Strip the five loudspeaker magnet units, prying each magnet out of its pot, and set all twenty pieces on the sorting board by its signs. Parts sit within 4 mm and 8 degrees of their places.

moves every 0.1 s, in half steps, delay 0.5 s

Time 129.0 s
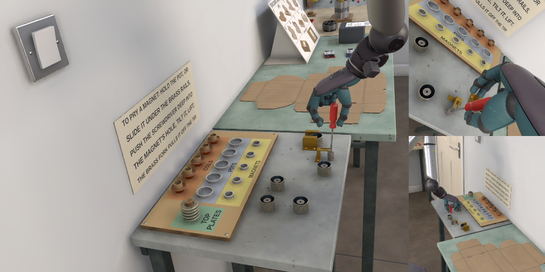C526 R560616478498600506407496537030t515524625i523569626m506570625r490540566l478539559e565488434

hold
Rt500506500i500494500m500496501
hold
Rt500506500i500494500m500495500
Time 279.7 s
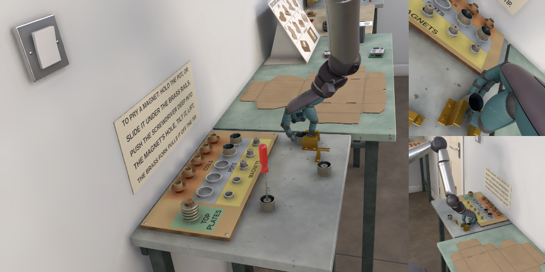C526 R545637505500600500407500536026t515526624i524566625m507568625r490540561l479540555e558514450

R412460458
R391484450
R381496446r499501499
R379498442
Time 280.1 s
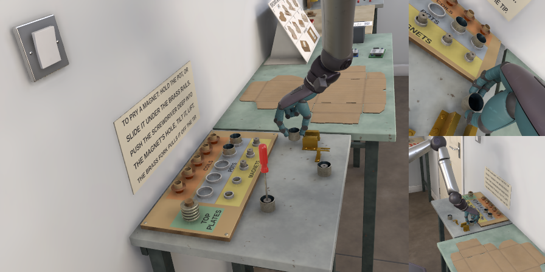C526 R541631505500600500407500536026t515526624i524566625m507568625r490541558l478541553e558507446

R379498442e472510447
R379498442e473514449
R380498444
R384500446
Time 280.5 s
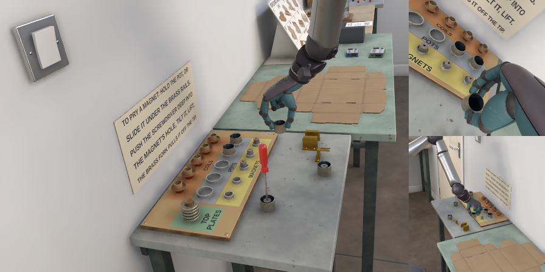C526 R527624499500600500407500536026t515526624i524566625m507568625r490541556l478542551e556503437

R393506450
R422522464
R455538477
R483536491
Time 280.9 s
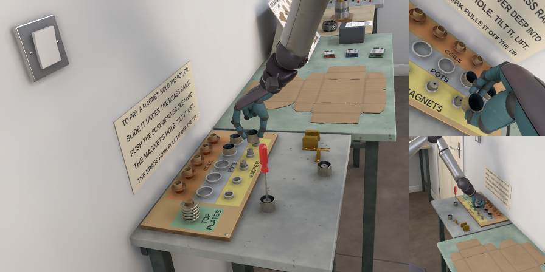C526 R510624491500600500407500536026t515526624i524566625m507568625r490542556l478542551e553504431

R496522498
hold
hold
hold
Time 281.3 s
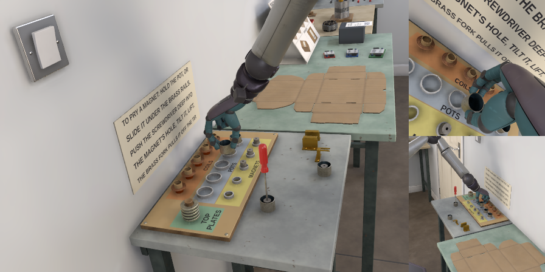C526 R492626482500600500407500536026t515526624i524566625m507568625r490542556l478542551e548509426

R502500499497500495500
R500500500496500489500
R497500499494500481500
R497502499492500477500
